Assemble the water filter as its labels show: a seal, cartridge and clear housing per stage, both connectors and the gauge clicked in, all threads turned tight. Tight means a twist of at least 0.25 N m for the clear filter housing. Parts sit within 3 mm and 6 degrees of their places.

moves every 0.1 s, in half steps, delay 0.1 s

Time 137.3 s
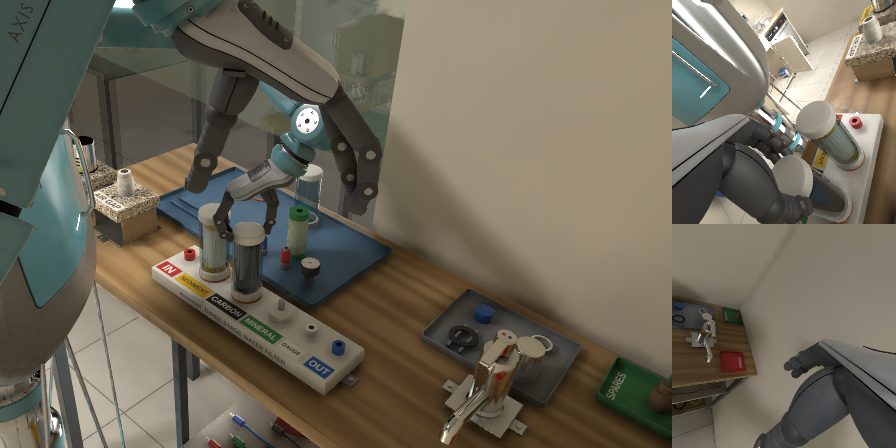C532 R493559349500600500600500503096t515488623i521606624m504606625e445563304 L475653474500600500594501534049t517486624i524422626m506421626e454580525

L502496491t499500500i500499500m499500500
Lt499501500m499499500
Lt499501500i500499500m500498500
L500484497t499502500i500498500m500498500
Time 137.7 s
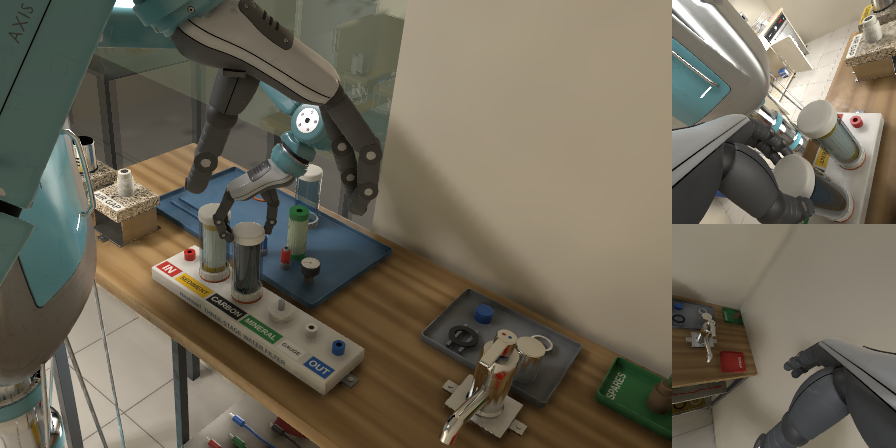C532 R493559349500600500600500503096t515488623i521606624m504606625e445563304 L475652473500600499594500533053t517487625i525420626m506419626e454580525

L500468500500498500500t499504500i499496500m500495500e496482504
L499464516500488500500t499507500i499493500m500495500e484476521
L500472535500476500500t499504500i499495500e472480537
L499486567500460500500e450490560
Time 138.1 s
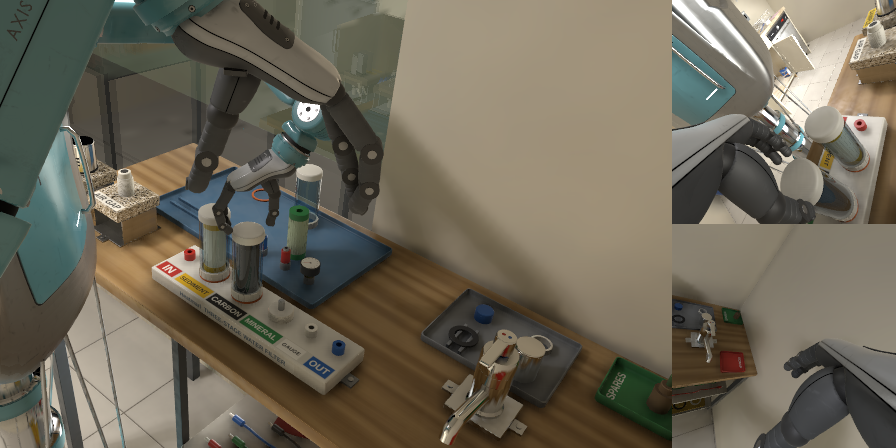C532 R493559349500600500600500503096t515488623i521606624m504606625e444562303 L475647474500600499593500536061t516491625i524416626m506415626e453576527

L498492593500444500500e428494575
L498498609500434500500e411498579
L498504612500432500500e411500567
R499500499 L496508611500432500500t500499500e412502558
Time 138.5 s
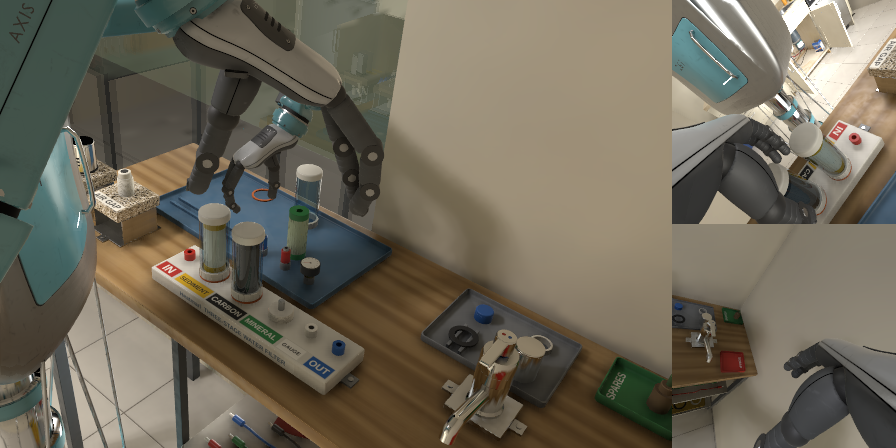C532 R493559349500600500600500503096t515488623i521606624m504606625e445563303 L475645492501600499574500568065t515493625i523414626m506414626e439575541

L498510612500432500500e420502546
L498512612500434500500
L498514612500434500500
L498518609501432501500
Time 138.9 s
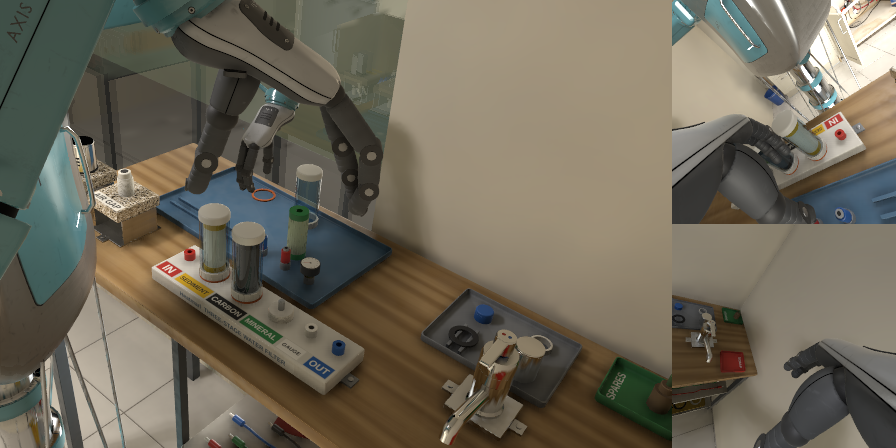C532 R493559349500600500600500503096t515488623i521606624m504606625e445563303 L474647515501600499533500595064t516493625i523414626m506414626e421575551

L499518610501432501500
L499518610500434500500
L498520609500434500500
L498524609500434500500
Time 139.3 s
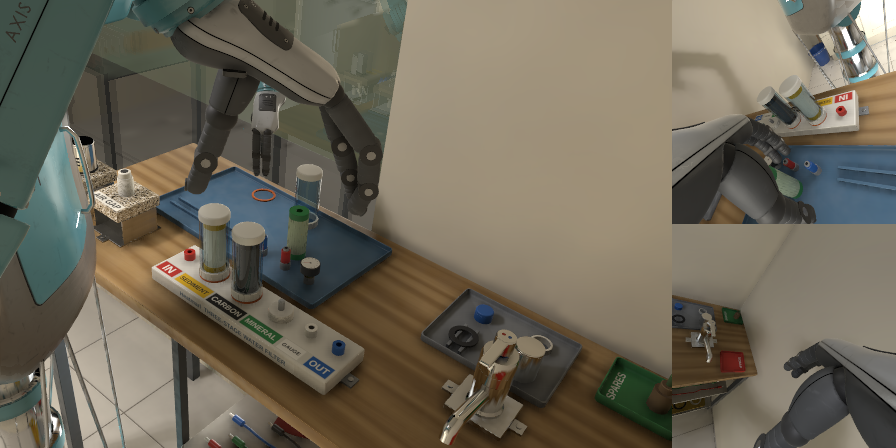C532 R493559349500600500600500503096t515488623i521606624m504606625e445563303 L474651538500600499484501599064t516493625i523414626m506414626e409576555

L499526608500434500500
L500530606503434500500
L499534602503438500500
L498534579500452500500
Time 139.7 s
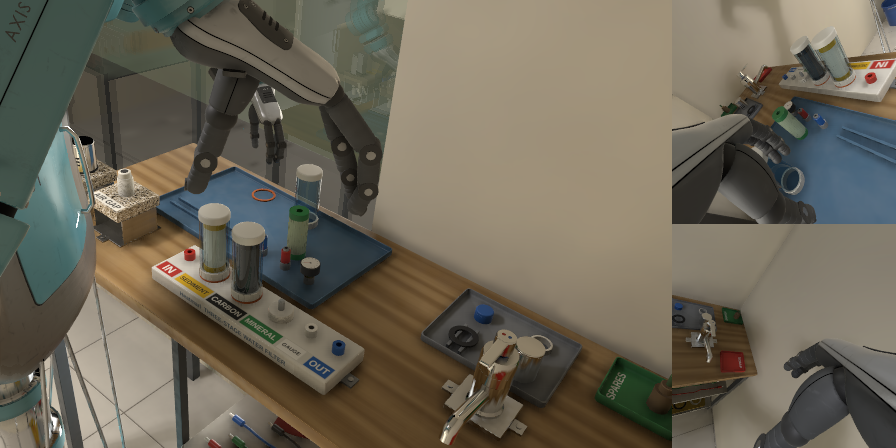C532 R493559349500600500600500503096t515488623i521606624m504606625e445563303 L474656561500600499440501580064t516492625i523414626m506414626e405578556

L498532552500468500500
L501522525503484500500
L500510508503494500500
hold
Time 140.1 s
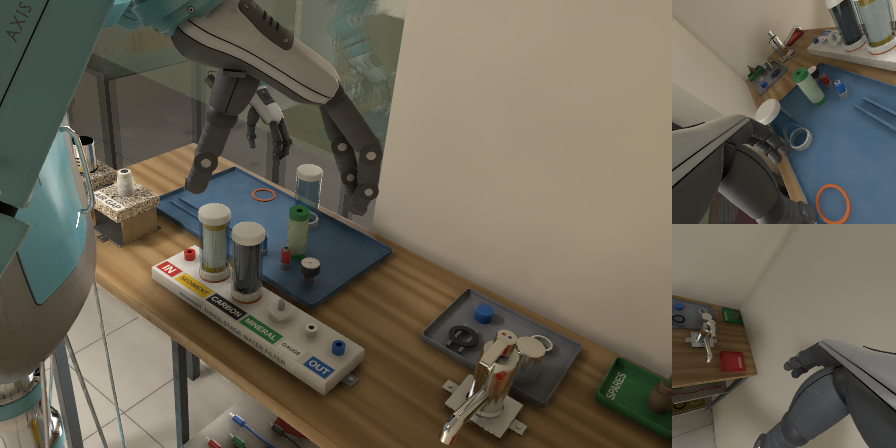C532 R493559349500600500600500503096t515488623i521606624m504606625e445563303 L473662573500600500421500562064t516492625i523414626m506414626e406580555

hold
hold
R500502500 L500502500
R501514499e504516501 L500514500e497522500
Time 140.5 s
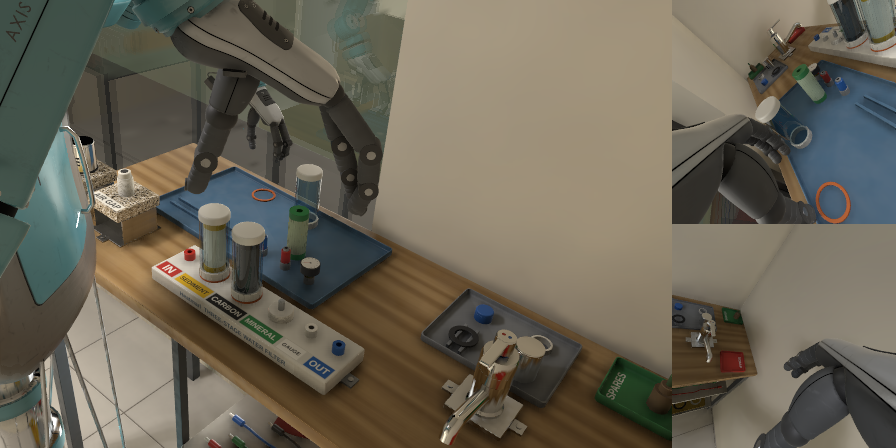C532 R493559349500600500600500503096t515488623i521606624m504606625e445563303 L473663574500600500421500561064t516492625i523414626m506414626e406580555

R503532500e506532500 L501530499e494544500
R503548500e501542496 L500548500e496556499
R501544501e500538494 L501544501e497550500
R500538500e503536497 L500538500e497546503
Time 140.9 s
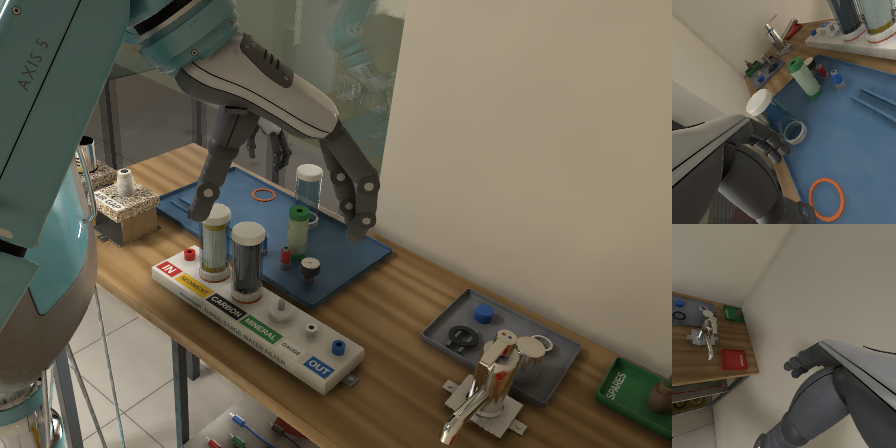C532 R493567349500600500600500503096t515488623i521606624m504606625e445568303 L473670574500600500421500561064t516492625i523414626m506414626e406588555

R500536500e504536498 L500536500e496542502
R500536500e503536497 L500536500e499540501
R500532500e503532497 L500532500e497538503
R499534499e503534497 L500534500e496540502
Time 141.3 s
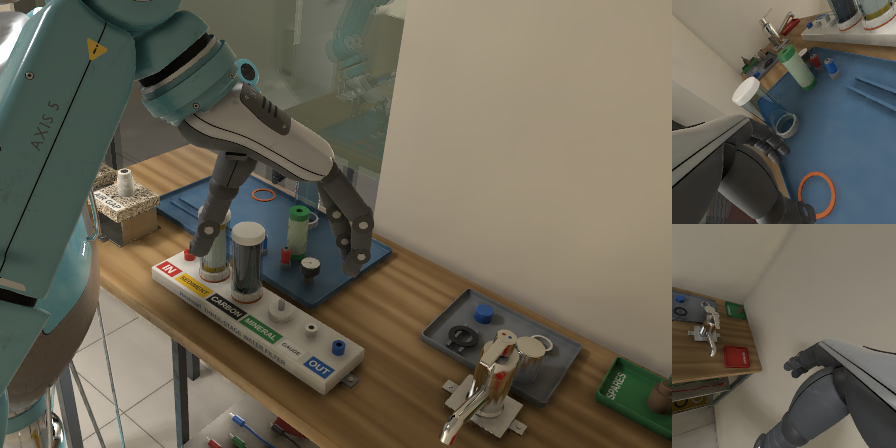C532 R493574349500600500600500503096t515488623i521606624m504606625e445576302 L473678574500600500421500561064t516492625i523414626m506414626e405597555

R499530499e504532498 L500530500e494538503
R497516500e506520503 L500516500e492526503
hold
L500498500
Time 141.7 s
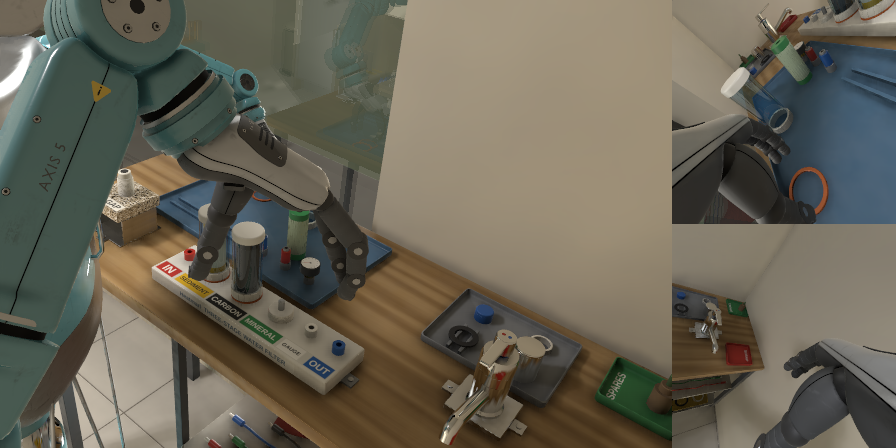C532 R493579349500600500600500503096t515488623i521606624m504606625e446582302 L473682574500600500421500561064t516492625i523414626m506414626e404604556

hold
hold
hold
L499510504t500498500i500503500m501503500
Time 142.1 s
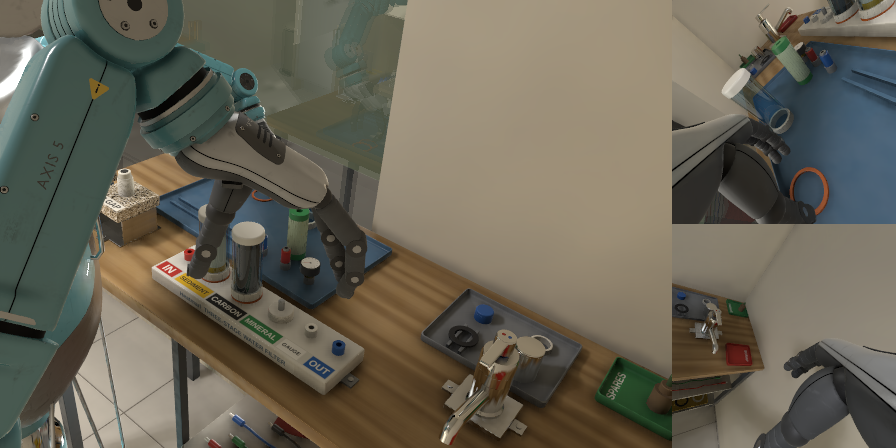C532 R493579349500600500600500503096t515488623i521606624m504606625e446582302 L473682574500600500421500561064t516492625i523414626m506414626e403604556

R500500500 L496518507t500492500m500505499
L497522506t500499500i500501500m500502500
L500524503t500492499i500504500m500505499
L501526499t499502500i501500500m500499500
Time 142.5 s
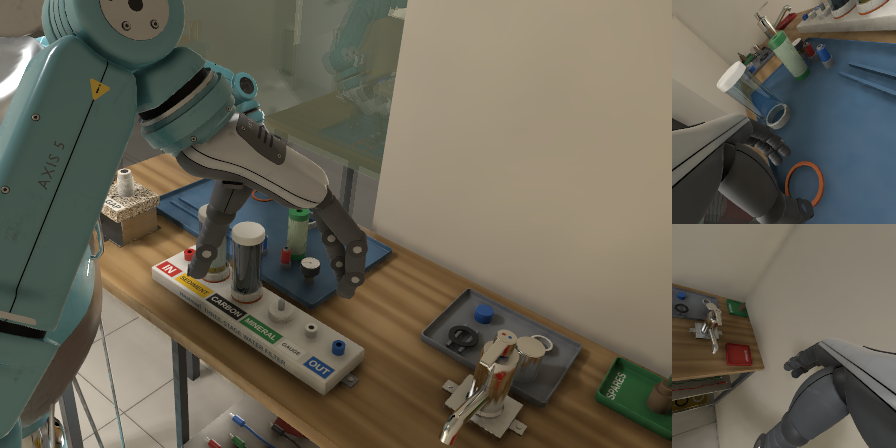C532 R493579349500600500600500503096t515488623i521606624m504606625e446582302 L473686575500600500421500561057t516489625i523416626m506417625e404606555

L501526499
L500522500i500499500
L500516500t500502500
hold
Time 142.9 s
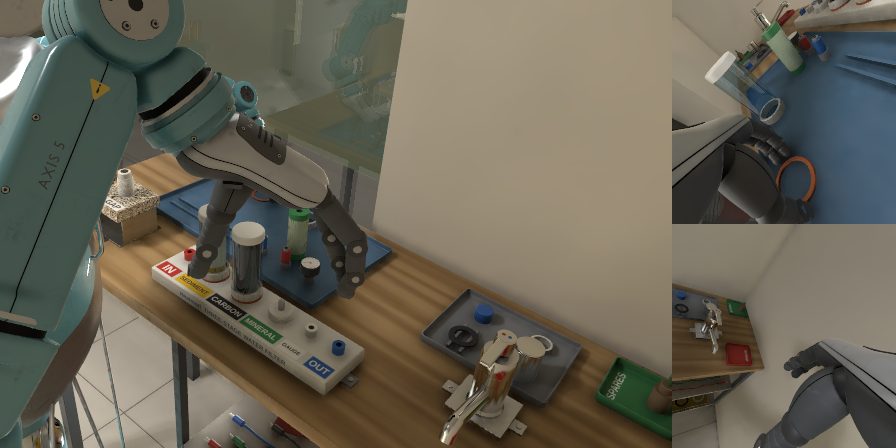C532 R493579349500600500600500503096t515488623i521606624m504606625e446582302 L473691574500600500421500561058t515490625i524417626m506417625e406610554

L500506500
hold
Li500499500
hold
L500504500t500495500i500505500m500505500
L500500500
hold
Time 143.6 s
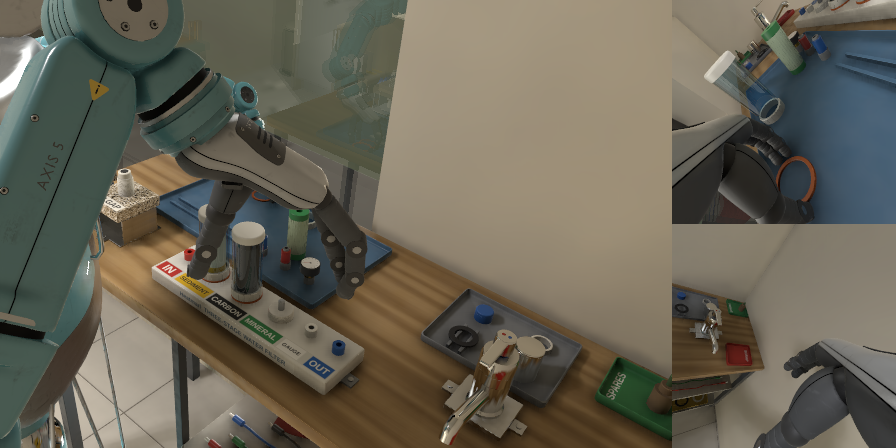C532 R493579349500600500600500503096t515488623i521606624m504606625e446582302 L473691574500600500421500561056t515489625i524418626m506419625e406611554

Lt500496500i500505500m500505500
Lt500501500i500505500m500505500
L499500501t500497500i500501500m500501500
Lt501493499i500501499m500501499
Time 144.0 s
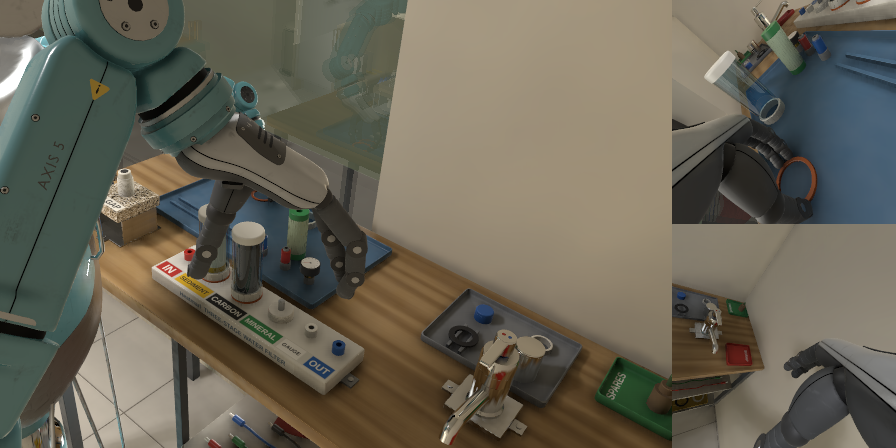C532 R493579349500600500600500503096t515488623i521606624m504606625e446582302 L473690574500600500421500561050t515488625i524423626m506423625e406611554

L500500500t501490499i500502499m500501499
Lm500503499
Li499504500m500504500
Lt500495500i499504500m500504500
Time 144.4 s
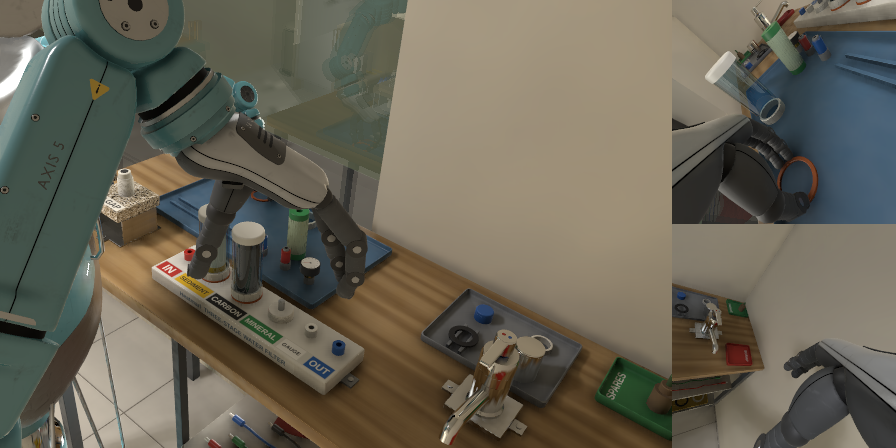C532 R493579349500600500600500503096t515488623i521606624m504606625e446582302 L473690574500600500421500561041t516480624i524425625m506424625e406611554

Li500504500m500505500
Lt500493499i500504500m500505499
Lt500492499
Lt500491498i500503499m500506498
Lt500490498i500504499
Lt500489498m500507498
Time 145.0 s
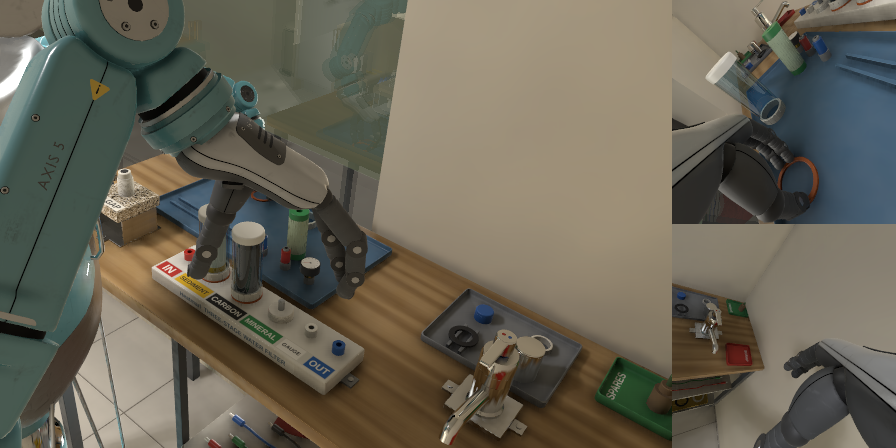C532 R493579349500600500600500503096t515488623i521606624m504606625e446582302 L473690574500600500421500561039t516480624i524427625m506425625e406610554

L500500500t501487497i499505499
L499498501
L500492500t501485497i499506499m500508498
L500476500
L500456497t501483497i499507499m500509498
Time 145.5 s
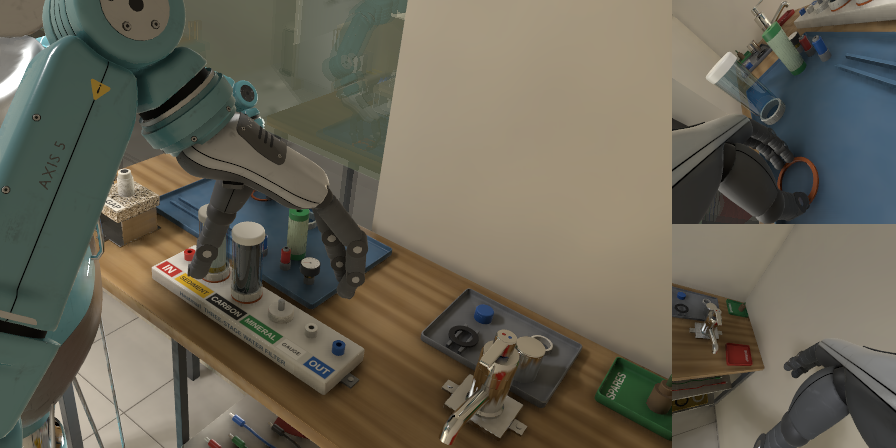C532 R493579349500600500600500503096t515488623i521606624m504606625e446582302 L473690575500600500421500561040t515480624i524427625m506425625e406610554

L502436483499506499500
L507424466499512499500
L509424443500518500500t501489498i499504499m500507498
L512428424500522500500t501488498
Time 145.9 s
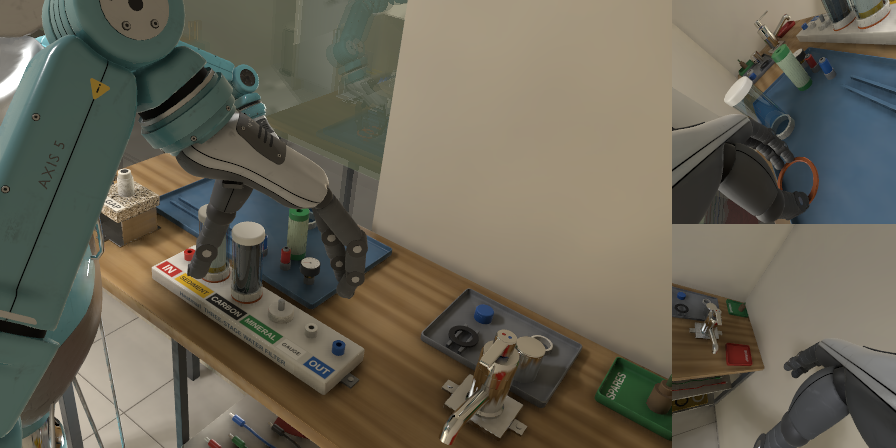C532 R493579349500600500600500503096t515488623i521606624m504606625e446582302 L474678571501600500424500564039t515480624i524427625m506424625e402601556

L513436412499526501500t501489498
L516442406497530500500t501487497i500505499m500508498
L516450403499532499500t501488497m500507498
L517454402499532499500t501486497m500508498
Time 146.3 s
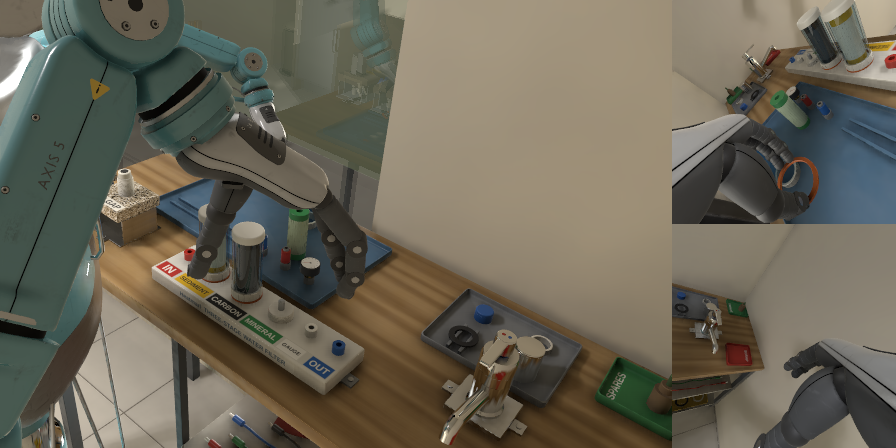C532 R493579349500600500600500503096t515488623i521606624m504606625e446582302 L476664553500600500437500577039t515480624i523427625m506425625e399592557

L517458399499530501500t501488498m500507498
L518462397499530501500t501489498i499504499
L517466396500532500500
L517468396499534499500
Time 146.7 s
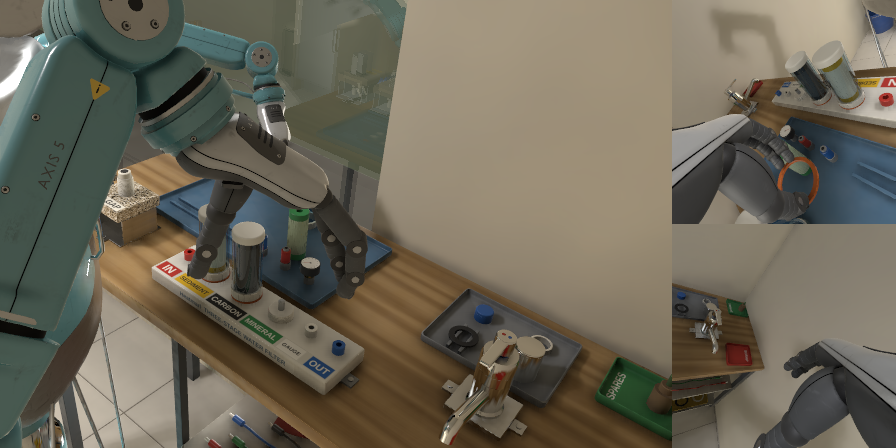C532 R493579349500600500600500503096t515488623i521606624m504606625e446582302 L480655532500600500456500590039t515480624i524427625m506425625e402597557

L518470394499534499500e559552483
L518472394499532501500e567548477
L517474393499532501500
L518478392499532501500
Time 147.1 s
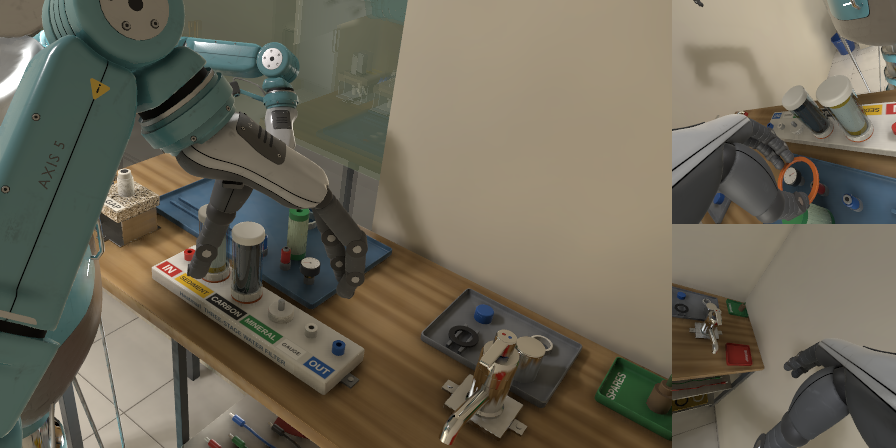C532 R493579349500600500600500503096t515488623i521606624m504606625e446582302 L484648510500600500478500598040t516480624i524427625m506425625e414607553

L518482392499534499500
L518484392499534499500
L517490390499534499500
L517496390500532500500
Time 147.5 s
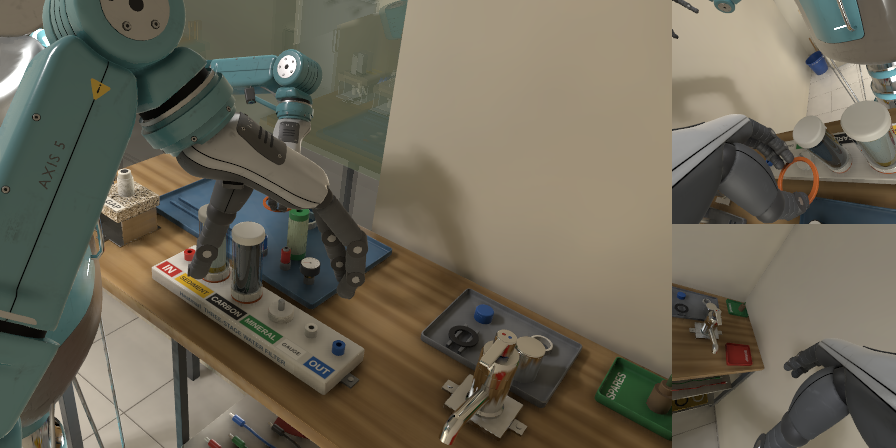C532 R493579349500600499600500503096t515488623i521606624m504606625e446582302 L487644488500600499503501600040t516480624i524427625m506425625e432616544

L517506396500532500500
L516516406500530500500
L511532432499520499500t501487497i499505499
L507546460499512499500t501485497i499506499m500509498
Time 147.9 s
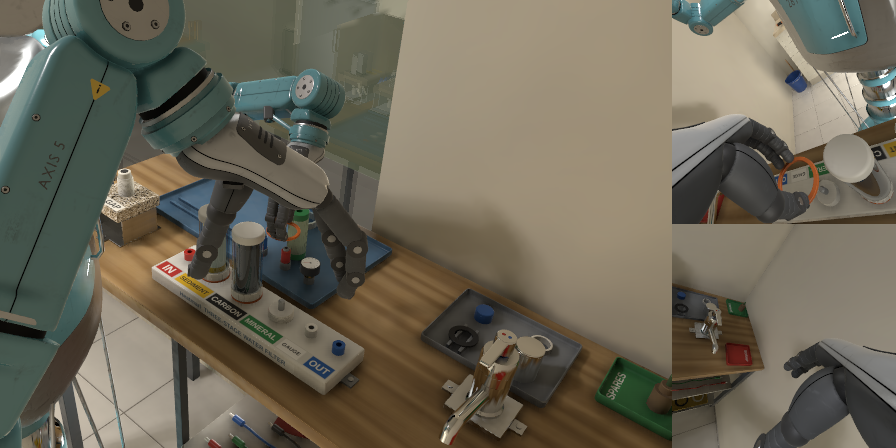C532 R493579349500600500600500503096t515488623i521606624m504606625e446582302 L491645466500600500526500597040t516480624i524427625m506425625e448620529

L502568483500506500500t501487497i499505499m500508498
L501588496t501488498m500507498
L500600500t501489498i500504499e479534499
L500600500e480532498
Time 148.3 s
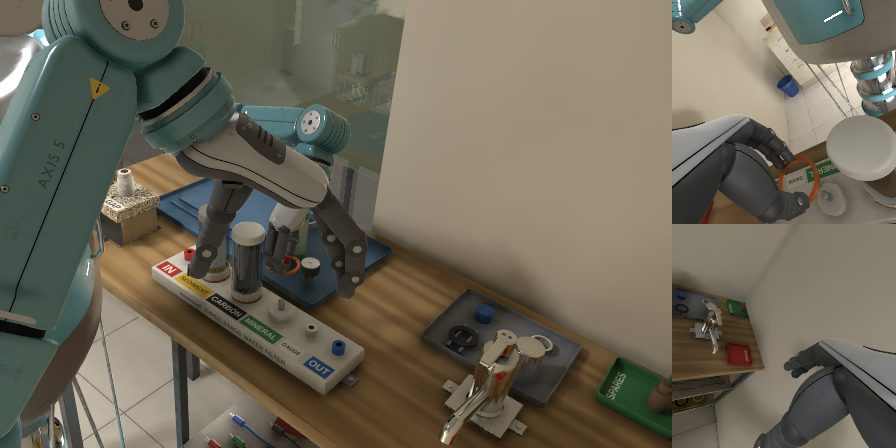C532 R493579349500600500600500503096t515488623i521606624m504606625e446582302 L492659460500600500531500595039t515480624i523427625m506425625e448626524

L499582501
L499558501
L500530500i499504500
hold
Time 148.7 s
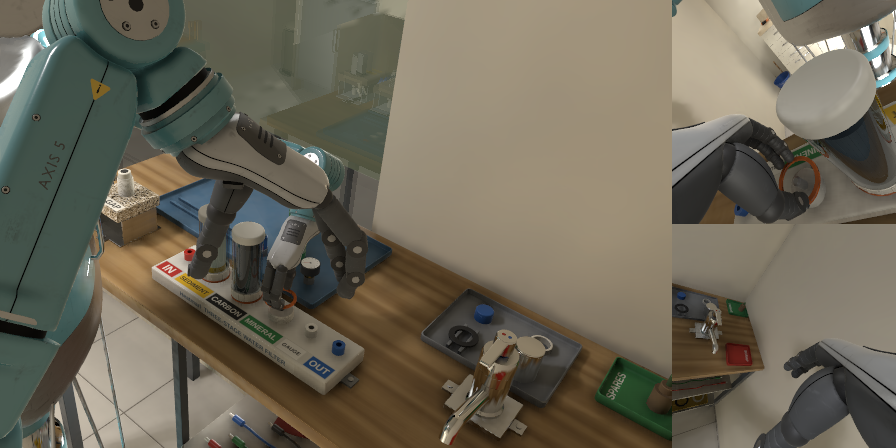C532 R493579349500600500600500503096t515488623i521606624m504606625e446582302 L492676461500600500531500595039t516480624i524427625m506425625e445632523

L500502500
hold
hold
L503502497
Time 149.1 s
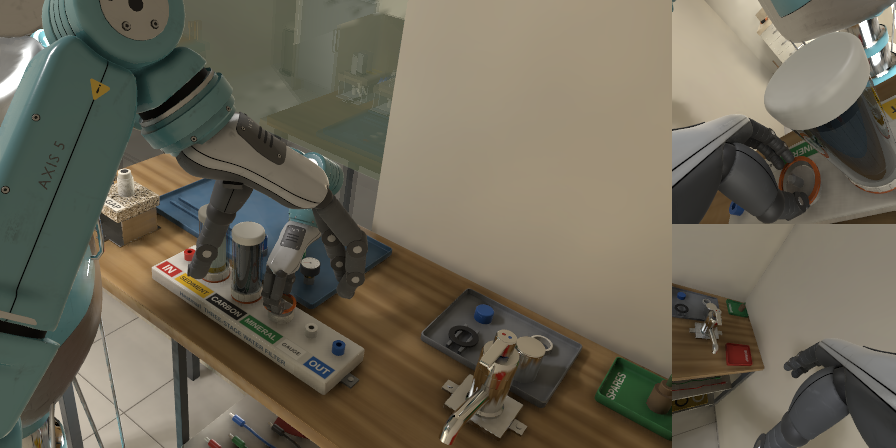C532 R493579349500600500600500503096t515488623i521606624m504606625e446582302 L491677460500600500531500595039t516480624i524427625m506425625e445632523

L505504494
L505508494
L503510497
L500514500
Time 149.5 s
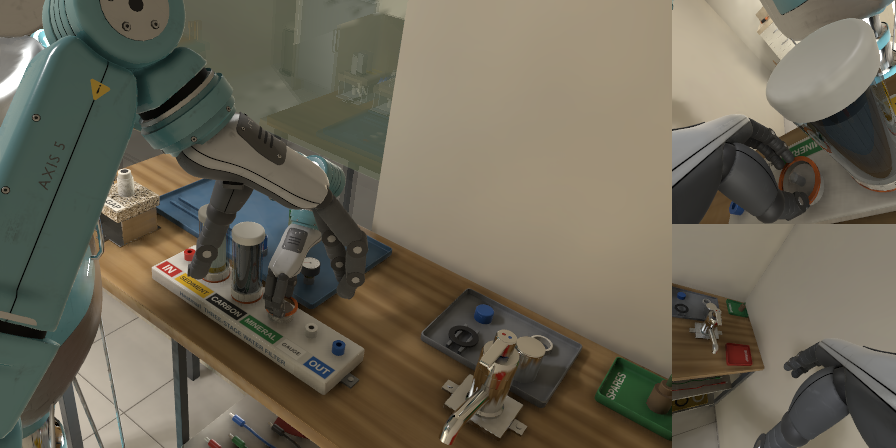C532 R493579349500600500600500503096t515488623i521606624m504606625e446582302 L492679460500600500531500595039t516480624i524427625m506425625e446633522

L499514501
L500514500
L500514500
Lt501487498i499505499m500507498
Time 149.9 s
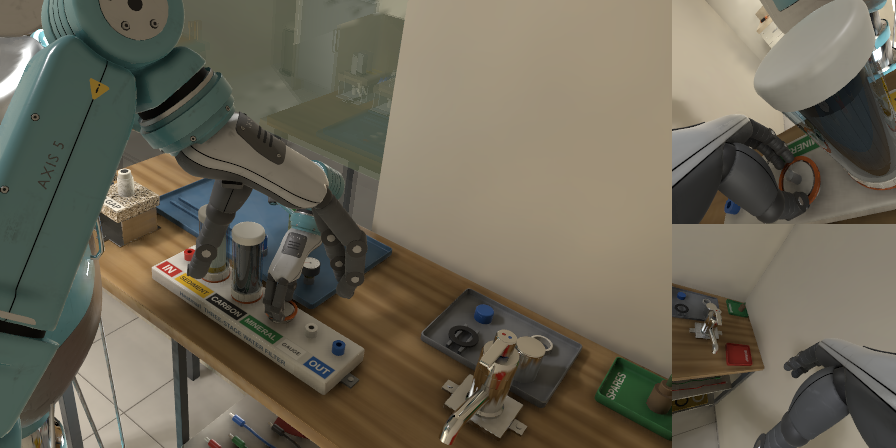C532 R492579349500600500600500503096t515488623i521606624m504606625e446582302 L492681459500600499531500595039t516480624i524427625m506425625e445633521

Lt501485497i499506499m500508498
Lt501483497i499507499m500509498
hold
Lt501483496
L497504503t501485497i499506499m500508498
L496496507t500492499i500502500m500504499
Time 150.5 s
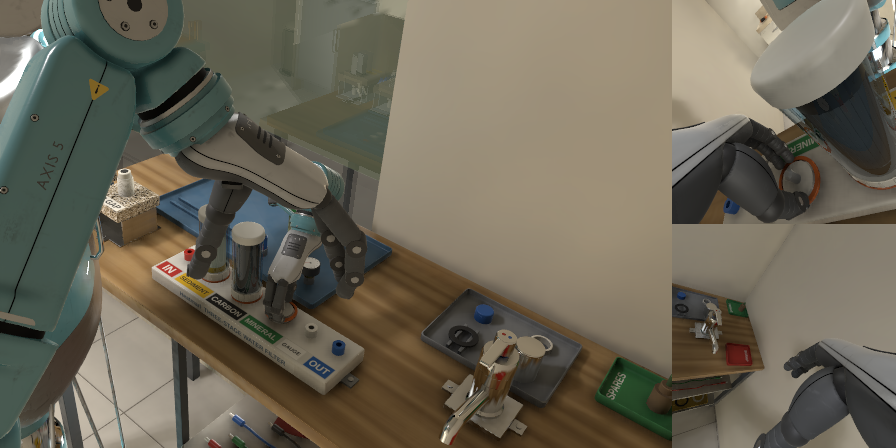C532 R493579349500600500600500503096t515488623i521606624m504606625e446582302 L492681459500600499531500595039t516480624i523427625m506425625e445634521

L495492509t500499500i500498500m500501500
L495492506t500503500i500497500m500499500
L497498503m500499500
L500508500
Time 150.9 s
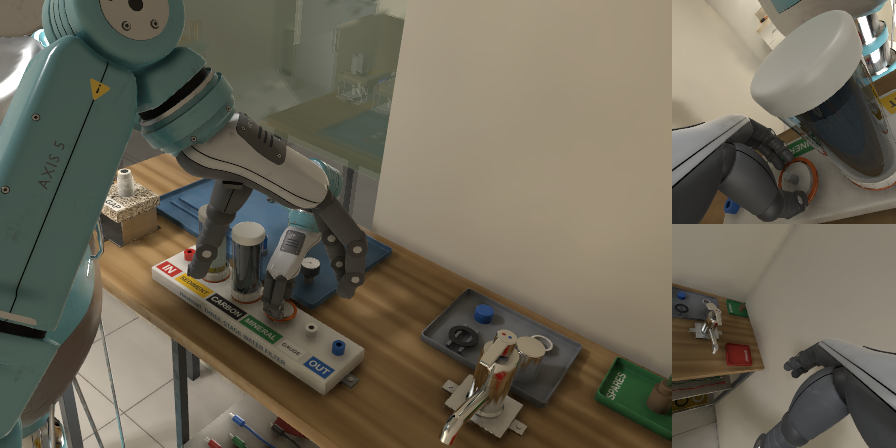C532 R493579349500600500600500503096t515488623i521606624m504606625e446582302 L491680461500600500531500595040t515480624i523425625m506425625e445633522

L500516500
L500520500
L499524501
L499528501
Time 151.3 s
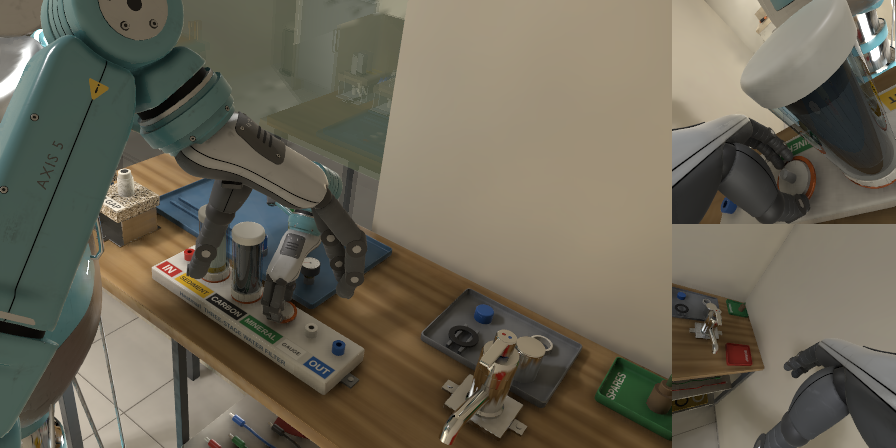C532 R492579349500600500600500503096t515488623i521606624m504606625e446582302 L492682460501600499531501595043t515482624i523424625m506425625e444634522

L499526501
Li501500500m500499501
hold
Lt500499501m500498502
hold
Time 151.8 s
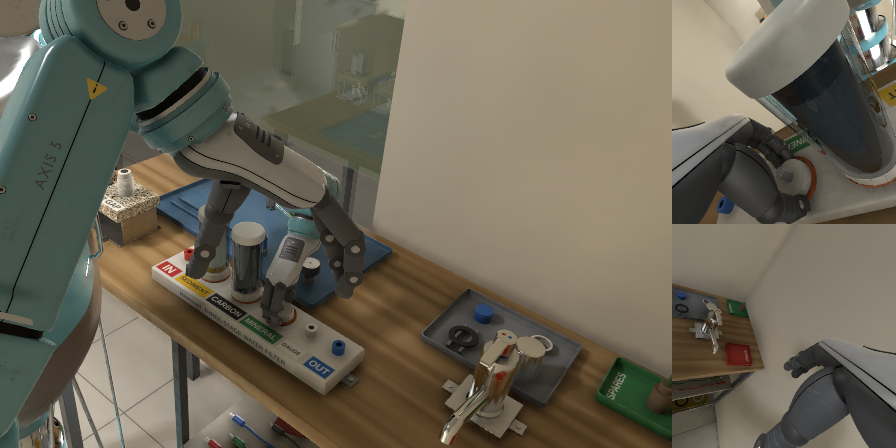C532 R492579349500600500600500503096t515488623i521606624m504606625e446582302 L492684460501600498531501595043t515483624i524425625m506425624e444635521

L499516504t500502500i500496500m500494502
L499508504t500509500i500489500m500486502
L500500503t500512500i500486500m500483502
L499498501i500492500m500482502
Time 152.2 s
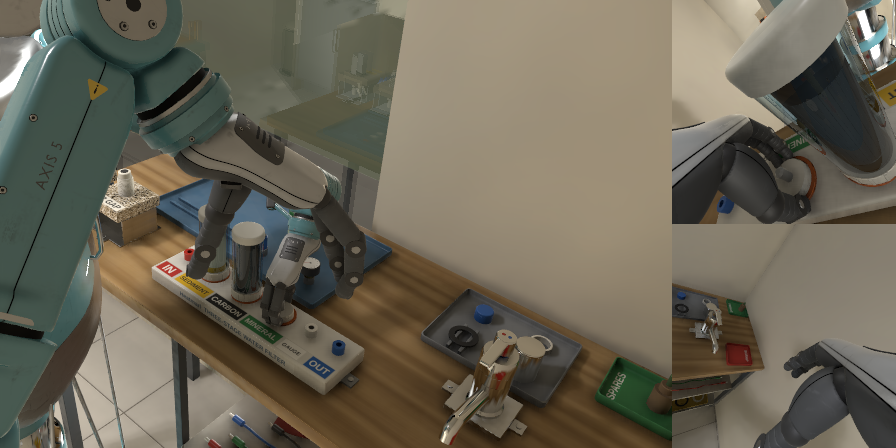C532 R492579349500600500600500503096t515488623i521606624m504606625e446582302 L492684460501600498531501595045t515484625i524423625m506425624e444635522

L500494500t500503500i500498500m500492501
L500474503i500502500m500503499
L500452511500498500500t500498500m500506499
L503436532500494500500m500505499
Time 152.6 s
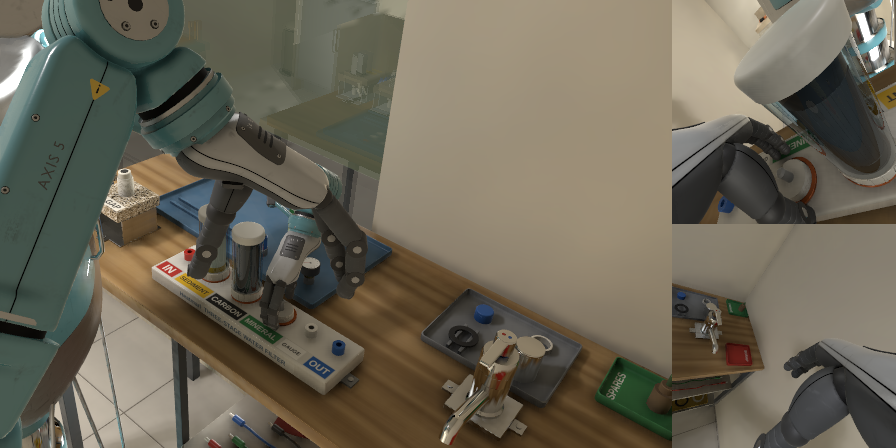C532 R493579349500600500600500503096t515488623i521606624m504606625e446582302 L492681461500600500531500595068t515493625i524413625m506409626e444634522

L505428556500490500500
L506434579500488500500
L507446593499486501500
L507458602499488501500
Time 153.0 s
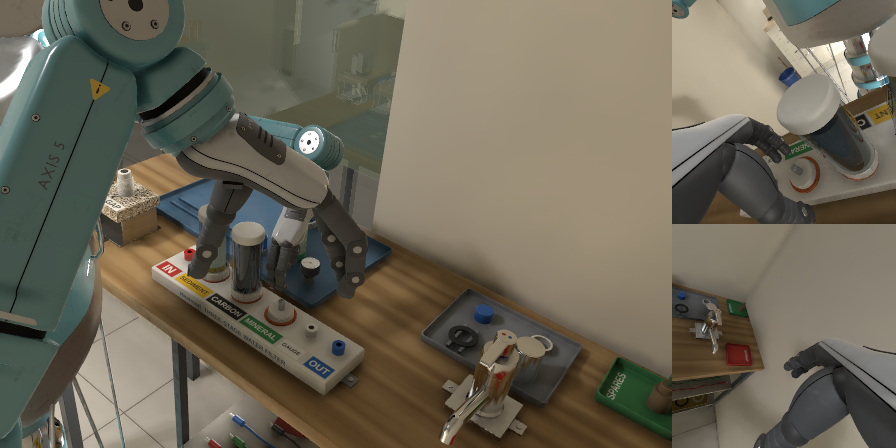C532 R493579349500600500600500503096t515488623i521606624m504606625e446582302 L492668472501600500525500597064t515492625i524414625m506414625e442628530

L507466604500490500500e474462544
L509474606501490501500
L507480607501492501500
L507490607500494500500
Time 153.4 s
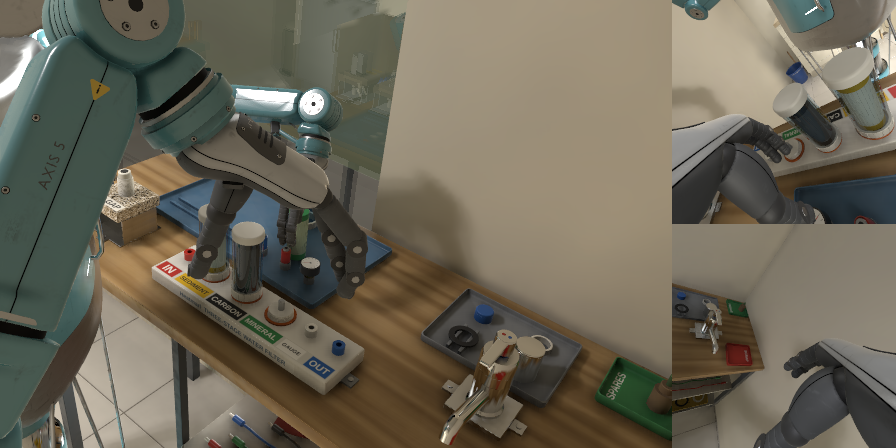C532 R493579349500600500600500503096t515488623i521606624m504606625e446582302 L494660493500600499517501599064t515492625i524414625m506414625e436620539

L507496602
L505506578
L504514549
L502512524
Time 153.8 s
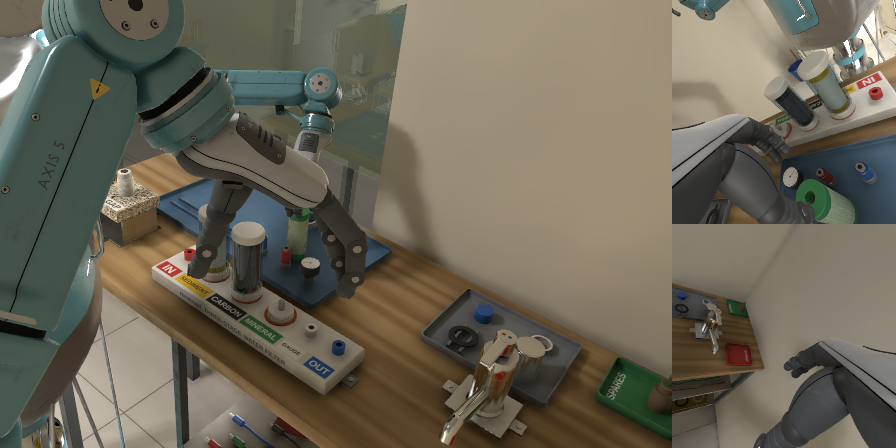C532 R493579349500600500600500503096t515488623i521606624m504606625e446582302 L495659513500600499514501599064t515492625i524414625m506414625e433617542

hold
hold
L501500499
hold
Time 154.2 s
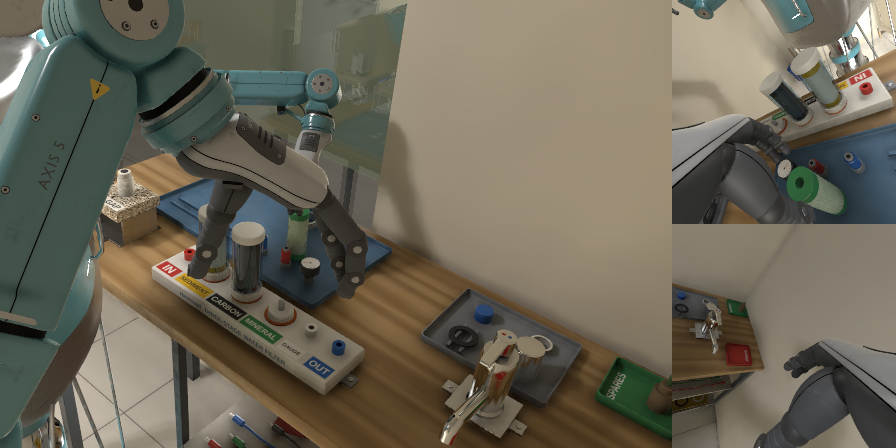C532 R493579349500600500600500503096t515488623i521606624m504606625e446582302 L496660517500600499514501599064t515492625i524414625m506414625e433617542

L500508500t500497500i500505500m500505500
L500522500
L500532500i500505500m500505500
L500532500t500497500i500505500m500505500
